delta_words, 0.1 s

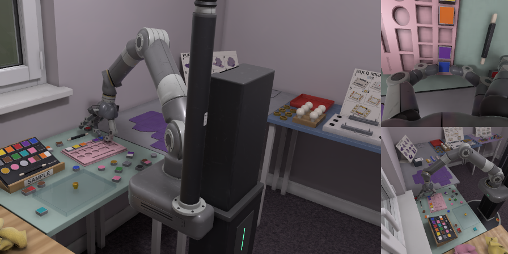R -352 737 1574, -15 98 -9, -75 -6 65, 23, tips 0 -25 158, 30 122 159, 0 22 160, -30 122 159. Base. Camera 756, 3 39 92, 100 -7 0

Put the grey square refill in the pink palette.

R close 1t500500500i500502499m500500500r500502498 B500500500
